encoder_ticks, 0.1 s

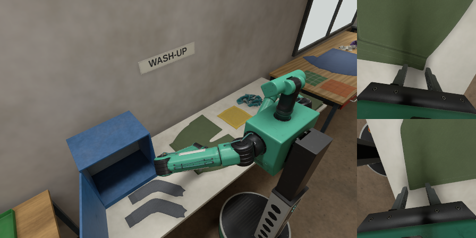R joints 73 40 -127 133 -136 67 17, 286 -167 62, -1 1 -100, 100 -1 -1, 45. L joints 74 56 -118 120 -121 61 -15, 403 268 56, 0 0 -100, -100 0 0, 45. Torso joints 768. Base. Camera -308 831 1326, 64 -40 -65, -58 -81 -8
2878,2506,602,3563,505,2813,2245,45,2893,2680,710,3411,669,2745,1872,45,768,0,0,2048

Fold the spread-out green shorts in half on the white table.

2840,2520,620,3534,489,2807,2210,45,2875,2669,706,3383,657,2726,1868,45,768,0,0,2048
